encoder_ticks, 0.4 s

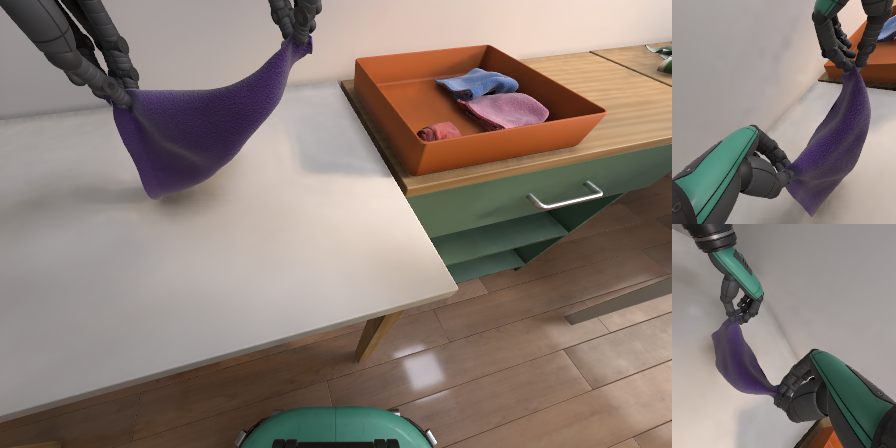R joints 131 29 -78 91 100 -68 12, 568 44 1005, 6 8 -99, 57 82 10, 0, tips 15 40 124, 16 57 125, 4 52 126, -13 48 122, -27 50 109. L joints -28 105 82 128 84 -80 52, 513 230 965, 11 -2 -99, -99 4 -11, 1, tips 15 -40 124, 17 -58 126, 5 -55 125, -13 -50 122, -28 -51 110. Torso joints 81. Base. Head 0 32. Camera 245 0 1087, 59 0 -80, 0 -100 0
3536,2375,1161,3081,3183,1269,2185,0,15,40,124,16,57,125,4,52,126,-13,48,122,-27,50,109,1727,3244,2980,3501,3002,1138,2640,1,15,-40,124,17,-58,126,5,-55,125,-13,-50,122,-28,-51,110,81,0,0,2048,2047,2412

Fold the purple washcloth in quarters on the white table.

3609,2372,1152,3111,3162,1258,2319,0,19,74,106,20,37,117,5,41,120,-13,48,122,-27,50,109,1767,3213,3010,3514,3047,1117,2596,0,20,-74,106,20,-38,117,5,-45,120,-13,-49,122,-28,-52,110,81,0,0,2048,2048,2412
